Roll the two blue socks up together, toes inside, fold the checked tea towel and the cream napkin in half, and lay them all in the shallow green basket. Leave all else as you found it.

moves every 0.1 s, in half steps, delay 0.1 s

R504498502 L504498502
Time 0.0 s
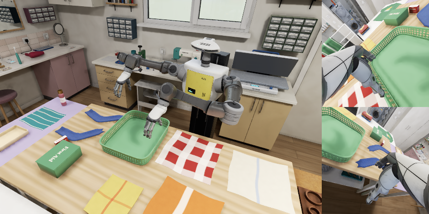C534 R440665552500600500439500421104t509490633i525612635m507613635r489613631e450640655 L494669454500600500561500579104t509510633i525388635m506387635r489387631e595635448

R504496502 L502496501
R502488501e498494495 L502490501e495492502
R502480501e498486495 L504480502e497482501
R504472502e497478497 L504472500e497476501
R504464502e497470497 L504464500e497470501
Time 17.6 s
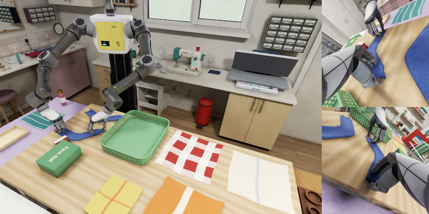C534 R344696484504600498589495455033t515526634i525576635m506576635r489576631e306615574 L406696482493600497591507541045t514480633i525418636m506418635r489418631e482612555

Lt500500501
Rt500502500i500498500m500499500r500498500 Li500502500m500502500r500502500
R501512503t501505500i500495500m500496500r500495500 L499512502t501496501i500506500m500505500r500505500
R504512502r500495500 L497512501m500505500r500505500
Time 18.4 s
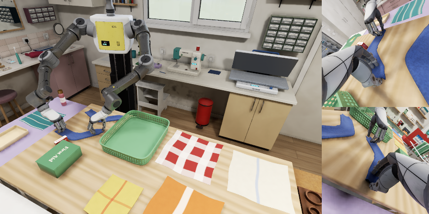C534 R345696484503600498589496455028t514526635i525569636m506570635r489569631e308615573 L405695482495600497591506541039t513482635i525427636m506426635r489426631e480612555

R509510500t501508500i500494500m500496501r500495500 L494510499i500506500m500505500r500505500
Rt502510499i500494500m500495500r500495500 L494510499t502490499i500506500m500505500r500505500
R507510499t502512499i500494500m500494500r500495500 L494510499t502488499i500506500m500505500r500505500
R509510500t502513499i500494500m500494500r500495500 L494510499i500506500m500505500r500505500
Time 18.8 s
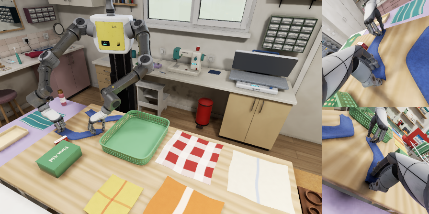C534 R345695483503600498589497454024t514524636i525563636m506565636r489563631e308615573 L404695481495600497591506541034t513483635i525434636m506431635r489431631e479612555

R509510500t502512499i500494500m500494500r500495500 L493508501i500506500m500505500r500505500
R508508501t502512499i500493500m500494500r500495500 L493508501i500507500m500505500r500505500
R508508501t502513498i500493498m500494499r500494500 L493508501t502490500i500507500m500505500r500505500
R508508501t502511499m500494500r500494500 L493508501t502490500i500507499m500505500r500505500
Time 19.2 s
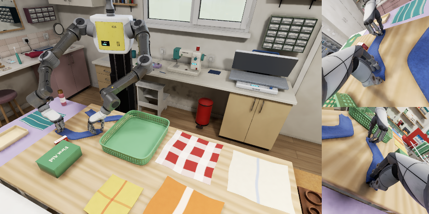C534 R346695483503600498589496455010t515531636i525556636m506558636r489557632e309615573 L403696481495600497591506541023t514479635i525441636m506438636r489437631e478612555

Rt502510499m500495499 L493506501t502489500i500506499m500505500r500505500
R505506502 L493506501t502486499m500506500r500505500
R505506502t502512499 L493506501t502487499m500506500r500505500
R506506501t502513498m500499500 L495506502t502488499m500506500r500505500
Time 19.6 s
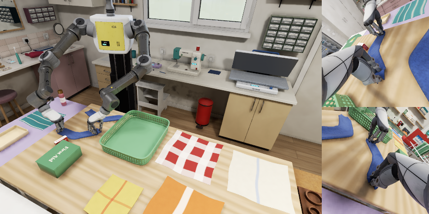C534 R347695482504600498589496455000t516535636i525549634m506552635r489551632e309615572 L402695480495600497591506541010t515473635i525449635m506444636r489443632e477612554

Lt502490499
R507502503t503523493i498494498m500496499 L498500504t502491499
R509478509t505536485i496487494m499492496 L499476508t502491499m500501499e514482493
R509450515t506546477i494481490m499489493 L501448513t501492499
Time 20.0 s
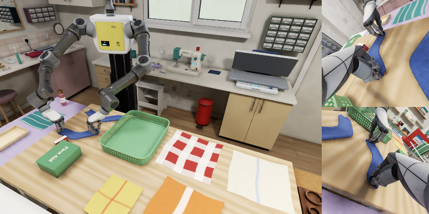C534 R348695482504600498589496455000t516538636i525551635m507551636r489551632e307614573 L401695480494600497591507541000t516463635i525448635m506448636r489448632e478611554

R508434517t506544478 L503434519t501490497i499502499m500503498
R507442519t506543478i495479489 L503442519t503476491i496511496m499508496
R506466511t506541479 L503466512t505464483i495518491m499512493
Rt506541479 Lt505462481i494520490m499513493
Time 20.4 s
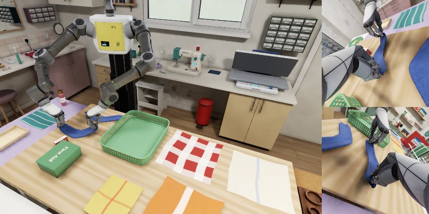C534 R349685485504600498589495455000t517542635i525553635m504550635r489551632e299610576 L401684482494600496591507541000t517461635i525447635m507447636r489448632e485605553

Rt506541479m501490495 Lt505462481
Rt505541479 Lt505463481
Rt505541479 Lt505464482m502510494
Rt505541479 Lt504465482
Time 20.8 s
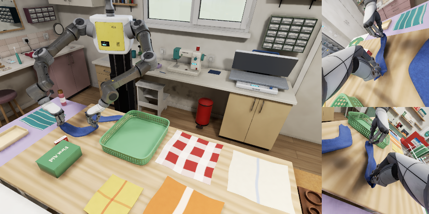C534 R349684484504600498589495455000t517542635i525553635m507551635r489551632e299610576 L401684482493600497591507541000t517458634i526447635m504450635r489449631e486605553

R499496506t505541479 L501496507t504465482i493520490
R500496504t505541479 Lt504465482
Rt505541479 L500498504t504465482
R501498503t505541479 Lt504465482
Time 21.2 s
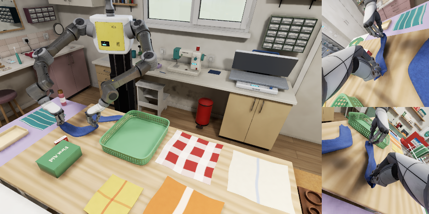C534 R349683485504600498589495455000t517542635i526553635m508552636r489551632e298610576 L401683483493600497591507541000t517458634i526447635m504450635r489449631e486605553

Rt505541479 Lt504465482
Rt505541479 Lt504465482
Rt505541479 Lt504465482
Rt505541479m497488493 Lt504465482
Rt505540479 Lt504465482
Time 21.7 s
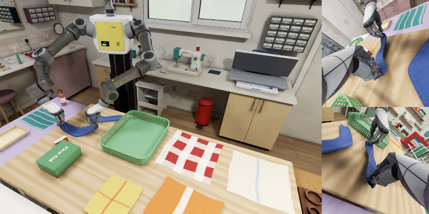C534 R349683485504600498589495455000t517542635i526553635m508552636r489551632e298610576 L401683483493600497591507541000t517458634i526447635m504450635r489449631e486605553

Rt505540479 Lt504465482
Rt505540479 Lt504465482
Rt505540479 Lt504465482
Rt505540479 Lt504465482
Rt505540479 Lt504465482
Rt505540479 Lt504465482
Rt505540479 Lt504465482
Rt505540479 Lt504465482
Rt505540479 Lt504465482
Rt505540479 Lt504465482
Rt505540479 Lt504465482
Rt505540479 Lt504465482
Rt505540479 Lt504465482
Rt505540479 Lt504465482
Rt505540479 Lt504465482
Rt505540479 Lt504465482
Rt505540479 Lt504465482
Rt505540479 Lt504465482
Rt505540479 Lt504465482
Rt505540479 Lt504465482
Rt505540479 Lt504465482
Rt505540479 Lt504465482
Rt505540479 Lt504465482
Rt505540479 Lt504465482
Rt505540479 Lt504465482
Rt505540479 Lt504465482
Rt505540479 Lt504465482
Rt505540479 Lt504465482
Rt505540479 Lt504465482
Rt505540479 Lt504465482
Rt505540479 Lt504465482
Rt505540479 Lt504465482
Rt505540479 Lt504465482
Rt505540479 Lt504465482
Rt505540479 Lt504465482
Rt505540479 Lt504465482
Rt505540479 Lt504465482
Rt505540479 Lt504465482
Rt505540479 Lt504465482
Rt505540479 Lt504465482
Rt505540479 Lt504465482
Rt505540479 Lt504465482
Rt505540479 Lt504465482
Rt505540479 Lt504465482
Rt505540479 Lt504465482
Rt505540479 Lt504465482
Rt505540479 Lt504465482
Rt505540479 Lt504465482
Rt505540479 Lt504465482
Rt505540479 Lt504465482
Rt505540479 Lt504465482
Rt505540479 Lt504465482
Rt505540479 Lt504465482
Rt505540479 Lt504465482
R504496506500502500500t505540479 L504498506t504465482
R519498531500506500500t505540479e484498510 L518498523500504500500t504465482
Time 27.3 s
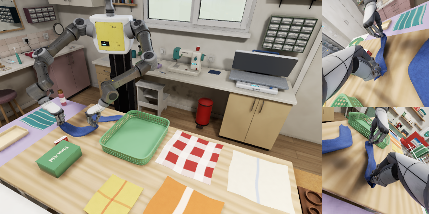C534 R349683485504600498589495455000t517543635i526553635m505551636r489551632e298610576 L401683483493600497591507541000t517458634i526447635m504450635r489449631e486605553

R535498558500510500500t505540479 L534498542500508500500t504465482
R547498576498512499500t505540479 L548498555500512500500t504465482
R555500586498512499500t505540479 L553498561500514500500t504465482
R559500588500514500500t505540479 L555498562500514500500t504465482
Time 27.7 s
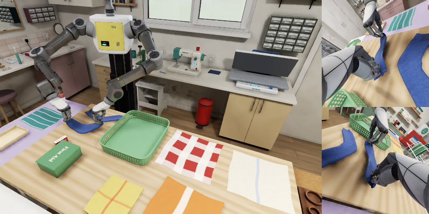C534 R357683497504600497585495448000t517543635i526553635m505551636r489551632e290610582 L409683492493600497594507535000t517458634i526447635m504450635r489449631e495604556

R557502587501514498500t505540479 L556500560502516501500t504465482e556486521
R555502586501514498500t505540479 L554502560503516499500t504465482
R553504586500514500500t505540479 L552504561503514499500t504465482
R547510576500512500500t505540479 L545510560502510501500t504465482
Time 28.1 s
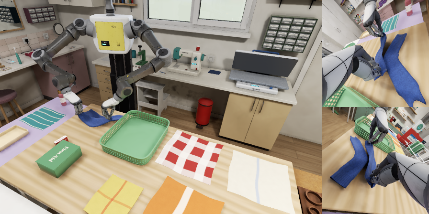C534 R369684516504600497579495439000t517543635i526553635m505551636r489551632e285617592 L421684505494600497597507524000t517458634i526447635m504450635r489449631e510601561

R539520568500508500500t505540480 L538518557502508501500t504465482
R527528556t505540480 L526526549t504465482
R520532548t505540480 L517530545t504465482
R512530541t505540480 L513528539t504465482
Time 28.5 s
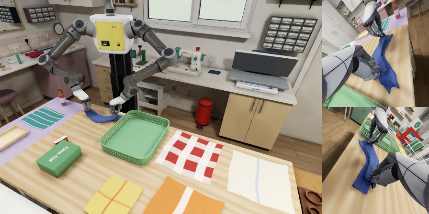C534 R376688529504600496576495435000t517543635i526554636m505551636r489551632e286629601 L428688516493600498598507520000t517458634i526447635m504450635r489449631e519602568

R511526534t505539480i493478489r500501500 L510524535t504465482
R505514522t503528487i496487494m501496496r500506500 L510514522t503475489i496512495m502503497r500495500
R500504511t500505496i499504499m501511500r500510500 L507502510t500496497i499495499m502491500r500487501
R496498505t498488499i500515501m501517500r500522502 L505498504t498511500i499488500m501485501r500485500
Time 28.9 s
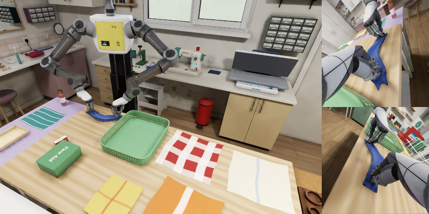C534 R378693535504600496576495435000t517544635i526556636m507555635r489556631e287634606 L431693522493600499598507520000t517457634i526445636m506446635r489444632e522605572

R496498505t497484500i499517500m500514500r500516500 L504498502t498514501i500482501m501480501r500483501
R496498505t497483501i499516499m500513500r500509499 L504498502t497516502i499483500m501484500r500491499
R496498505t499493500i499506499m500506500r500502499 L505496504t499507500i499492499m501493499r500495500
R495496506t500499500m500503500 L505496504t500501499i499499499
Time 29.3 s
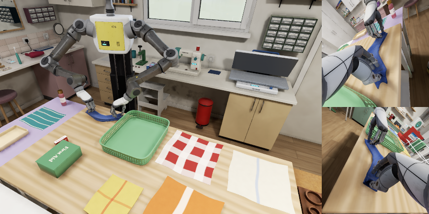C534 R377693536504600496576495435027t515529634i525573635m507571635r489571631e287634607 L431693521493600499598507520027t515471635i525427636m507427636r489429632e523605572

R495496506i500498500r500501500 L505496504t500499500r500499500
R496494505t500501500 L504496502t500499500m500501500
R497488503t500499500i500501500m500502500r500502500 L504494502t500502500i500498500m500498500r500497500
R500466500r500502500 L502482501t499504500i500495500m500496500r500495500
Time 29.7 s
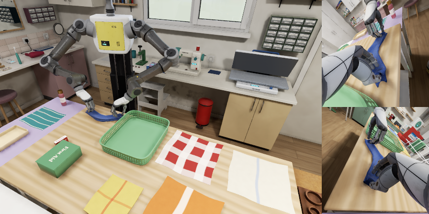C534 R376691537504600496576495435027t515529634i525572635m507572635r489573631e285633607 L433692522493600499598507520027t515471634i525428635m507428635r489427631e524604573

R502442496m500501500 L498470499
R495426498 L499462497e502474490
R482422505500496500500t500498500i500502500m500501500r500502500 L500462496t500502500m500498500r500499500
R454436523502490501500t499496500i500504500m500504500r500504500 L505470494499500502500t499505500i500496500m500495500r500496500
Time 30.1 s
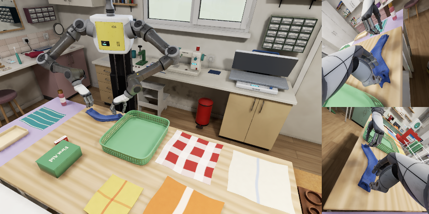C534 R375677536504600496577495436030t515528634i525574635m507574635r489574631e281625604 L433685521493600499598507520035t514475634i525423635m507423635r489423632e525599572

R427452540502486501500 L509478491t499505500i500495500m500495500r500495500
R414462549502484501500 L511484490498500504500
R411466552504482502500 L511488490
R411468552504482502500 L513490491501500503500
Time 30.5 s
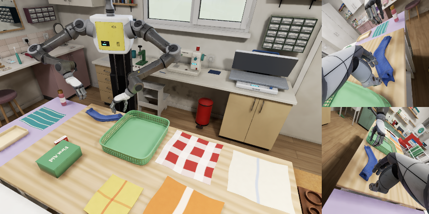C534 R358668545503600497584496445037t514524634i525577635m507578635r489578631e265607613 L435681518491600498598510520045t514480634i525418635m507419635r489418632e527597572

R412470550503482503500 L513490491500500504500
R412470550503482503500 L514488489
R412470550504482502500 L516488490499500502500
R417470548504484502500 L515490491499500502500
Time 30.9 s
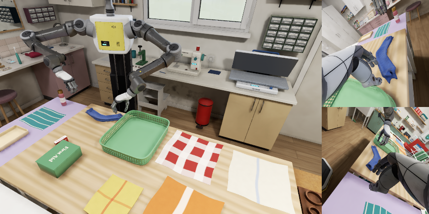C534 R341662555501600498590498456037t514524634i525577635m507578635r489578631e257591622 L437680515489599498597512519045t514480634i525418635m507419635r489418632e527596572

R426472543504486502500 L512492492498500504500
R440478535502488501500 L510492492
R455484526502490501500 L509494495
R476492515
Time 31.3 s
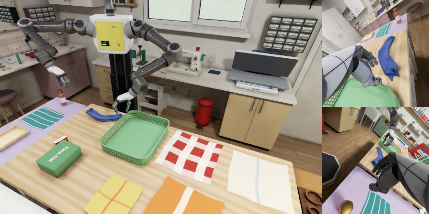C534 R326657563501600499594499465037t514524634i525577635m507578635r489578631e252572632 L440678513487599497597514519045t514480634i525418635m507419635r489418632e528595573

R493496506
hold
hold
hold
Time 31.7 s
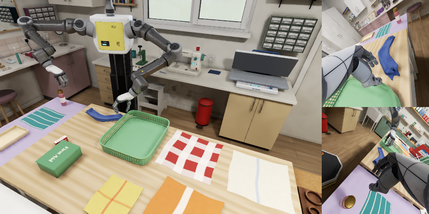C534 R324656564501600500594499466037t514524634i525577635m507578635r489578631e252569634 L440678513487599497597513519045t514480634i525418635m507419635r489418632e529595573

hold
R500500500 L500498500
R500502500 L500500500
L500500500
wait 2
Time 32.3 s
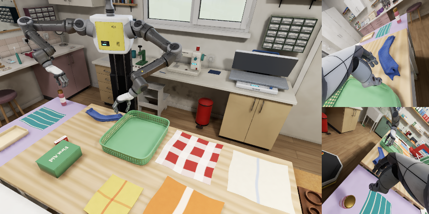C534 R324657564501600500594499466037t514524634i525577635m507578635r489578631e252569634 L440678513487599497597513519045t514480634i525418635m507419635r489418632e528595573

hold
L486522522502500496500
L473546540503502493500e481516489
L471558544501502492500e478526490
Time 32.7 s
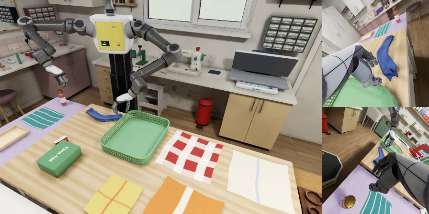C534 R324657564501600500594499466037t514524634i525577635m507578635r489578631e252569634 L438682516489599498597511519045t514480634i525418635m507419635r489418632e528596573

L475558537501500494500e478534495
L485556524
L495544511t501497500i500501500m500501500r500502500
L500526504t501494500i500504500m500505500r500505500
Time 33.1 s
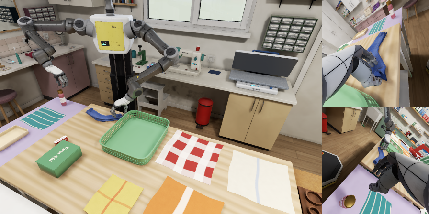C534 R324657564501600500594499466037t514524634i525577635m507578635r489578631e252569634 L433695522492600499598507519045t514479634i525418635m507419635r489418632e523604572

L497508501t501494500r500505500
Li500504500m500505500r500505500
L495506502i500504500m500505500r500505500
L495506502t501494500i500504500m500505500r500506500
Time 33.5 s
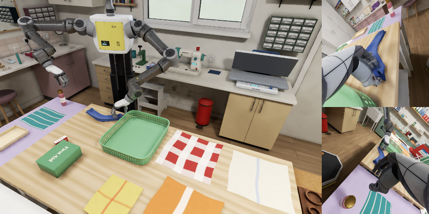C534 R324657564501600500594499466037t514524634i525577635m507578635r489578631e252569634 L433695522493600499598507519038t514479634i525423635m507425635r489425632e522605571

L495506502i500504500m500505500r500506500
L495506502t501493499i500504500m500505500r500506500
L495506502t501492499i500504500m500505500r500506500
L495506502i500504500m500505500r500506500
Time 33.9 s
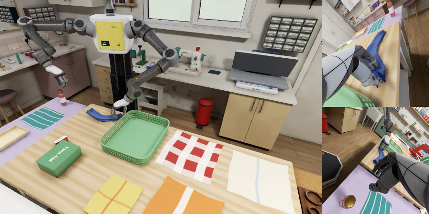C534 R324657564501600500594499466037t514524634i525577635m507578635r489578631e252569634 L432696521493600499598507519031t514477634i525428635m507431635r489432632e521605571

L495504502i500504500m500505500r500506500
Lt501494500i500504500m500505500r500506500
L497504503t501494500i500504500m500505500r500506500
L496504505t501494500i500504500m500505500r500506500
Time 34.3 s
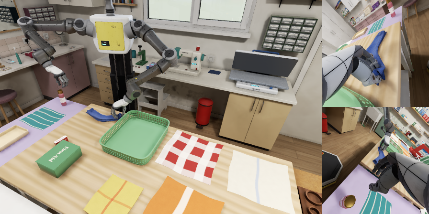C534 R324657564501600500594499466037t514524634i525577635m507578635r489578631e252569634 L431696521493600499598507519023t515473634i524433635m507435635r489439632e521605571

L496504505t501493500i500504500m500505500r500506500
L497504503t501493500i500504500m500505500r500506500
L497504503t501493500i500504500m500505500r500505499
L497504503t501493500i500504500m500505500
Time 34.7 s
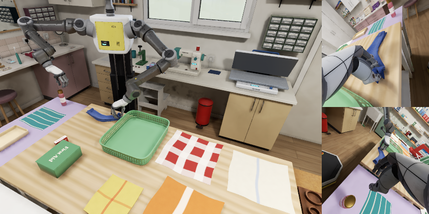C534 R324657564501600500594499466037t514524634i525577635m507578635r489578631e252569634 L430696521493600499598507519012t516468635i524438635m507441635r489446632e520606570

L497502503501500498500t501493500i500504500m500505500
L490490502503500488500t501492499i500504500m499506500
L482476501504500476500t501492499i500504500
L477464498505500469500t502491499i500505500m500500499
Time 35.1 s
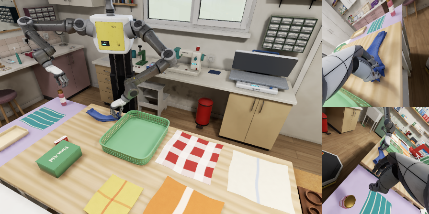C534 R324657564501600500594499466037t514524634i525577635m507578635r489578631e252569634 L428694521499600501598501519003t516463635i525442636m507445636r489448631e519605569

L473460497506500468500t501496499i500506499
L471464496507500466500t501494499i500503499m500504499
L471472496507500466500t502488496i499505497m499507498
L469484495507500466500t502481494i498508497m499509497
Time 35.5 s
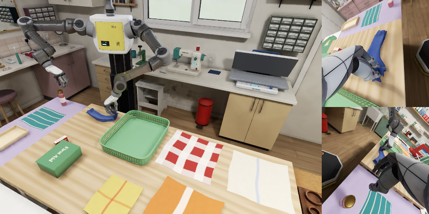C534 R324657564501600500594499466037t514524634i525577635m507578635r489578631e252569634 L422686520526596506595473518001t516462636i525444636m507445637r489448631e505598558

L466496493508500464500t503477492i497510496m499509496e402478454
L463502494506502463500t503478492
L463504494505502465500t503478492
L465512495506500468500t503478492
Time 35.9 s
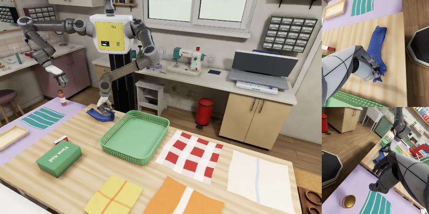C534 R323657564501600500594499466037t514524634i525577635m507578635r489578631e252569634 L416687518551585511584448516000t517461635i524445636m506446637r489448631e484595549

L468518494505500469500t503478493
L473522497503500473500t503478493
L478522499502500481500t502479493m500508496
L485512500500502489500t502485495i499505498m500502497r500496501
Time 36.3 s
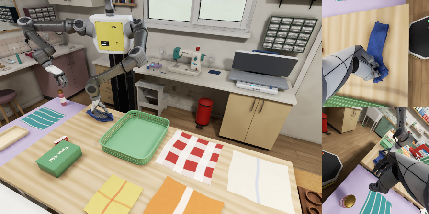C534 R323657564501600500594499466037t514524634i525577635m507578635r489578631e252569634 L410691517567573514572432514000t517461636i524444636m506446637r489448631e465598548

L491500500t500497497i500495499m501492499r500488501
L496492500t499506499i501485501m500484501r500484500
L495492502499500502500t499509499i500486500m500487499
L493492501i500491500r500493500
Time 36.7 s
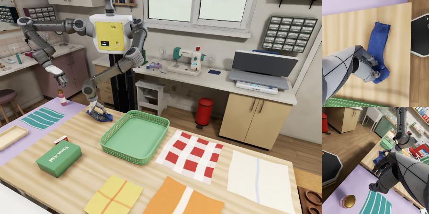C534 R324657564501600500594499466037t514524634i525577635m507578635r489578631e252569634 L408690516568572513571431513011t517462634i525435636m507435637r489436631e462598548

L494492499t500500501i500502499m500502498r500501500
L496492500499500502500t500500501i500502500m500501500r500499500
L497490503498500504500t499503500i500498500m500497500r500495500
L497486501499500506500t499508499i500492500m500492500r500491500
